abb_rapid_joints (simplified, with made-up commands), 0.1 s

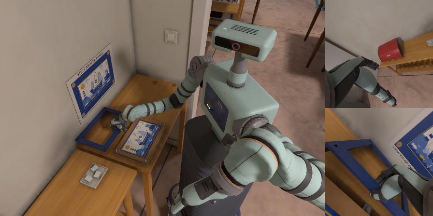R joints 14 19 -8 96 18 -95 82, 483 -328 44, 3 -2 -100, 77 -64 4, 23, tips 13 20 104, 17 56 106, 3 56 105. L joints -12 114 54 95 141 -106 55, 378 415 575, 0 0 -100, -100 0 0, 81, tips 13 10 103, 18 -89 104, 3 -90 105. Torso joints 332. Base. Camera 511 601 1092, -23 -68 -70, -95 31 0
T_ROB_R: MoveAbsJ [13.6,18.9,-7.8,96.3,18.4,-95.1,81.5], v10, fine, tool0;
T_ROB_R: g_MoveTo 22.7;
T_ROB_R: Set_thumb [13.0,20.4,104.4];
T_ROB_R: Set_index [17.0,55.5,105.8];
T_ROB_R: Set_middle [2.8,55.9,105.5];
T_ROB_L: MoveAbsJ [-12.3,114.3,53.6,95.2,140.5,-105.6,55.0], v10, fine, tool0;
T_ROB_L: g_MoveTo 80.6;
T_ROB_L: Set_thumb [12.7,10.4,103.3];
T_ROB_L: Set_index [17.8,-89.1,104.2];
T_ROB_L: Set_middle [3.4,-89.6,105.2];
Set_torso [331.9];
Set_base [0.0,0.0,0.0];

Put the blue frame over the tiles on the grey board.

T_ROB_R: MoveAbsJ [12.1,17.5,-7.2,103.0,18.4,-100.6,82.2], v300, fine, tool0;
T_ROB_R: g_MoveTo 8.0;
T_ROB_R: Set_thumb [14.8,38.7,99.4];
T_ROB_R: Set_index [17.1,42.8,102.0];
T_ROB_R: Set_middle [3.8,48.9,102.4];
T_ROB_L: MoveAbsJ [-12.3,114.1,53.5,95.3,140.4,-105.5,55.0], v10, fine, tool0;
